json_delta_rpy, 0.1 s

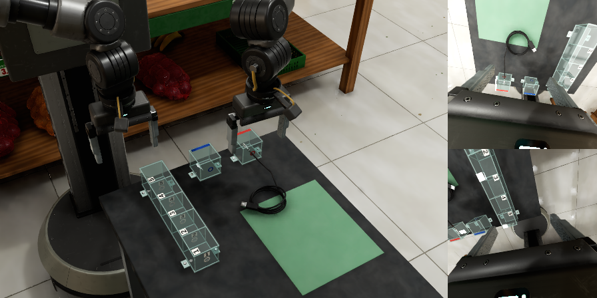R 457 2 187, 0 0 -100, 0 -100 0, 110. L 544 266 182, -3 -2 -100, 0 -100 2, 110. Camera 1244 -158 909, -66 32 -68, 43 90 1

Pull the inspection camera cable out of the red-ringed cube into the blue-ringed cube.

{"left": {"position": {"x": -11.8, "y": 8.7, "z": -12.9}, "rotation": {"roll": -1.8, "pitch": 2.3, "yaw": 0.2}, "grip": 0.64}}
